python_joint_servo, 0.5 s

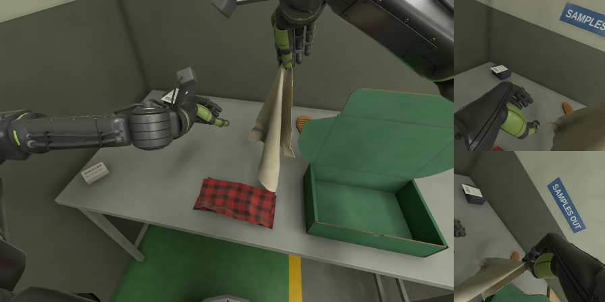R joints 104 13 -68 91 54 -103 49, 537 -16 418, 22 -22 -95, 96 22 17, 0, tips 13 45 123, 22 49 125, 3 48 126, -12 47 121, -27 49 109. L joints 86 57 -89 131 27 -65 144, 516 123 272, 48 -67 -57, -81 -58 0, 39, tips 15 -20 125, 21 -74 126, 4 -74 125, -13 -75 122, -27 -76 109. Torso joints 428. Base. Head 12 47. Camera 102 17 596, 67 14 -73, 21 -98 0
right.servo_j([1.808, 0.228, -1.190, 1.583, 0.943, -1.798, 0.863])
right.gripper.move(0.000)
right.move_thumb(0.013, 0.045, 0.123)
right.move_index(0.022, 0.049, 0.125)
right.move_middle(0.003, 0.048, 0.126)
right.move_ring(-0.012, 0.047, 0.121)
right.move_little(-0.027, 0.049, 0.109)
left.servo_j([1.506, 0.993, -1.546, 2.283, 0.477, -1.142, 2.505])
left.gripper.move(0.039)
left.move_thumb(0.015, -0.020, 0.125)
left.move_index(0.021, -0.074, 0.126)
left.move_middle(0.004, -0.074, 0.125)
left.move_ring(-0.013, -0.075, 0.122)
left.move_little(-0.027, -0.076, 0.109)
torso.move(0.428)
base.move(0.000, 0.000, 0.000)
head.move(0.209, 0.816)

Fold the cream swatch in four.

right.servo_j([1.807, 0.230, -1.190, 1.583, 0.944, -1.796, 0.861])
right.move_thumb(0.018, 0.071, 0.110)
right.move_index(0.019, 0.032, 0.117)
right.move_middle(0.005, 0.039, 0.121)
right.move_little(-0.028, 0.049, 0.109)
left.servo_j([1.487, 1.191, -1.525, 2.276, 0.539, -0.966, 2.386])
left.move_index(0.021, -0.075, 0.126)
left.move_ring(-0.012, -0.075, 0.122)
